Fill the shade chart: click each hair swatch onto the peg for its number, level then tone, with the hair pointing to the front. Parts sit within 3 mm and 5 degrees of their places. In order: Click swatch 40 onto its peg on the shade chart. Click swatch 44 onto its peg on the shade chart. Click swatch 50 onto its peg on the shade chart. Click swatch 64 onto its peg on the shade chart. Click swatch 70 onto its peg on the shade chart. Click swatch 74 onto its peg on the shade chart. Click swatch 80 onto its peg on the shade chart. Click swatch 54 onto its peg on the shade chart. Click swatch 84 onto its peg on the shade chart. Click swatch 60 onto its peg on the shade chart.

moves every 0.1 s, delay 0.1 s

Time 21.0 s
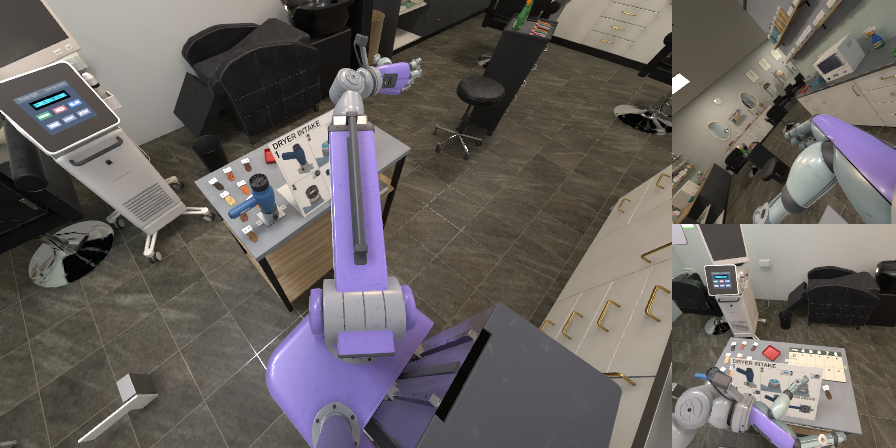C557 R545583440520512597598505479093t515490622i521603619m504605623r487605619l472601598e508586372 E453557

hold
Rm500499500
Ri498500500m500485501r500493502l500498501
Ri496500500m500461494r500464501l501481507
Ri495500500m501442477r501442485l504457503
Rm502449466r503439464l509440482
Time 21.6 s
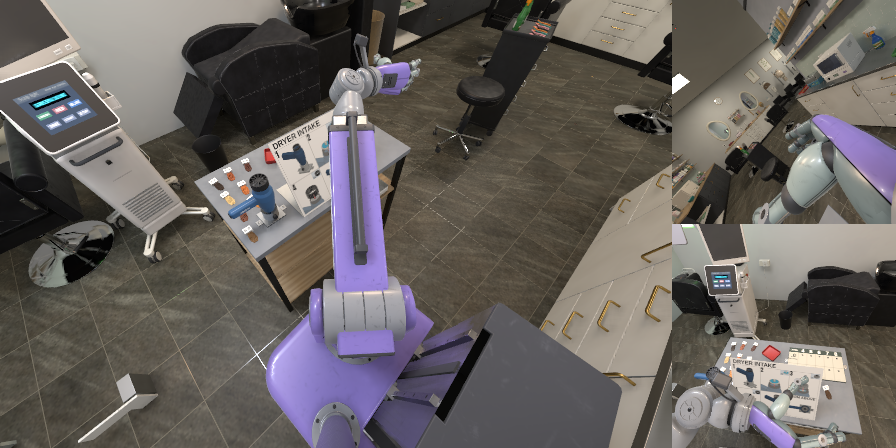C557 R545583440520512597598505479086t515490622i518603619m504577621r487583623l472590603e508586372 E453557

Rm502471471r504462462l509452467
Rm501490484r503484472
Rm501497493r501497491l502495487
Rr500499497l501499498
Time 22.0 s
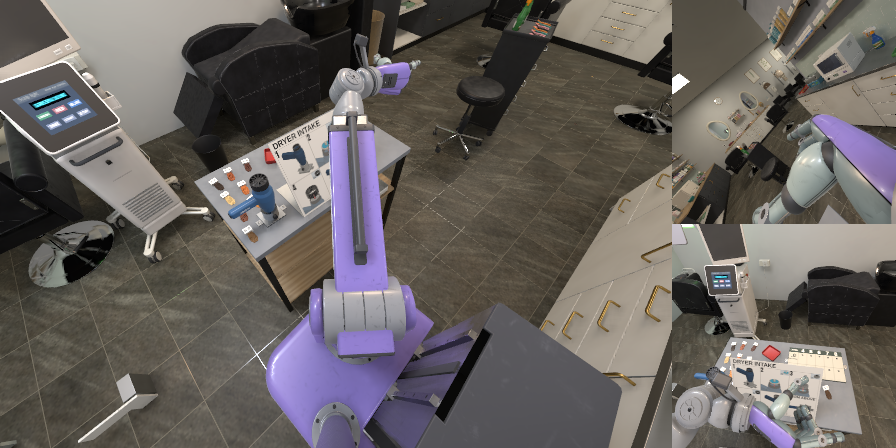C557 R545583440520512597598505479065t515490622i516603619m506537589r491532582l481534575e508586372 E453557

R499498501r500499498l501499498
R493493505503497498500
R482483513507493494500
R468473521511489490500r500500498l501500498
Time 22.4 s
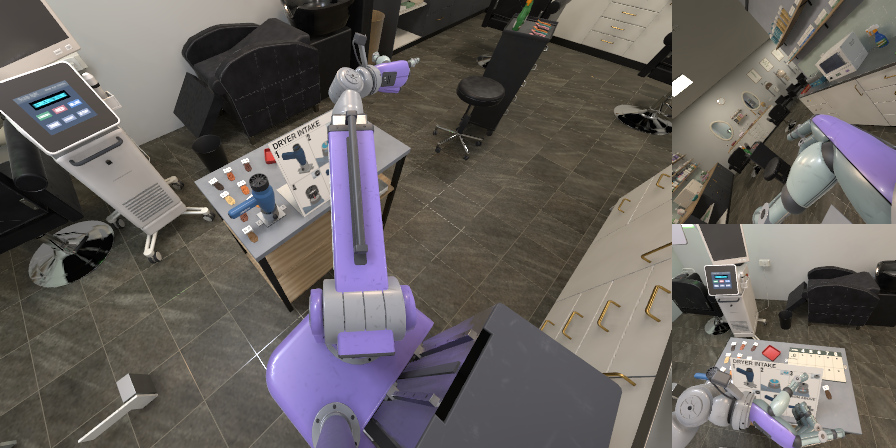C557 R543581441518510598598503482065t515490622i516603619m507536587r491531580l481533572e508586373 E453557

R451464528514483487500
R431459533516476484500
R410458534516470481500
R389464531514464479500
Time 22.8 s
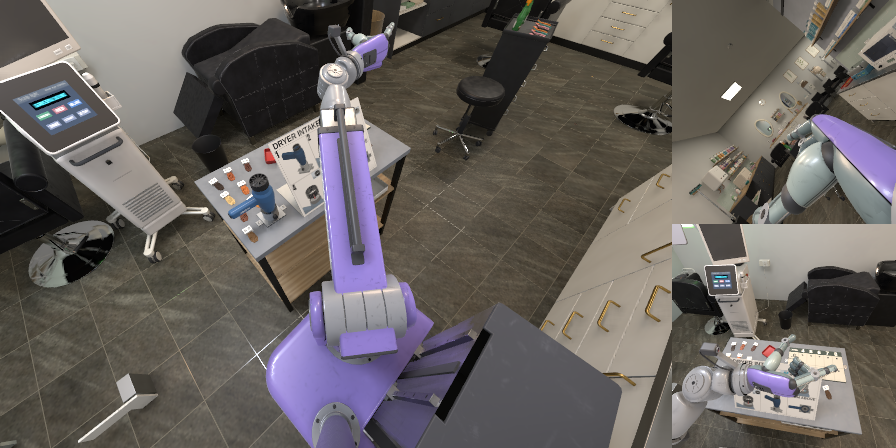C557 R521566453493491599599486506065t515490622i516603619m507536586r491531579l482533571e501586377 E453557

R370476525510458478500
R359495516504454477500
R353515506496453476500
R358536495488455474500
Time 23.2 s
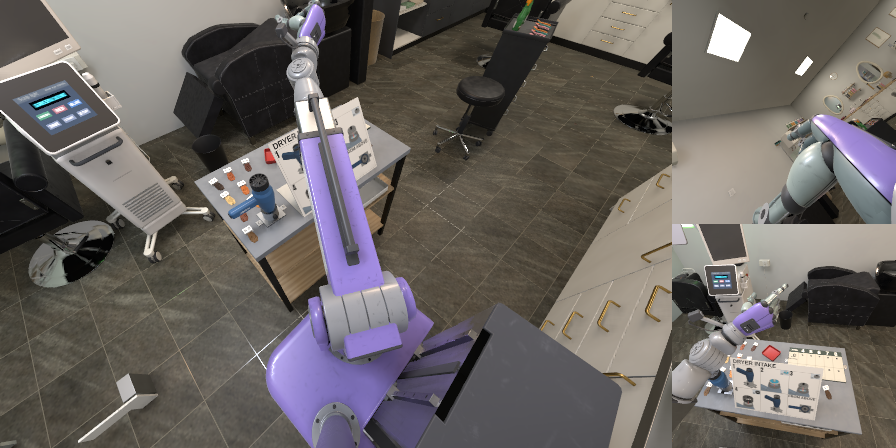C557 R468559462439491579574457552065t515490622i516603619m507536586r491531579l482533570e487585385 E453557

R369552485481459472500
R388566478475465471500
R412572474473473471500
R433574473472480471500
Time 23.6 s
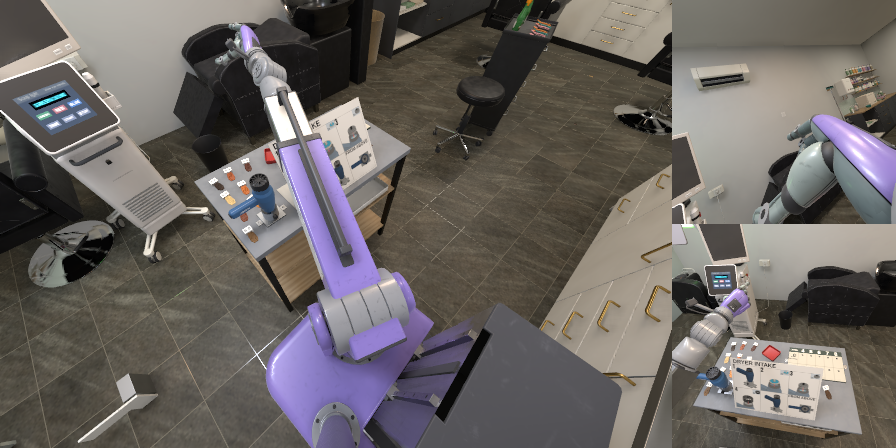C557 R418582455413534536521460589065t515490622i516603619m507536586r491531579l482533570e469586390 E453557

R453568475474488472500
R471557478478494474500
R483545482482498478500
R492532486486500483500
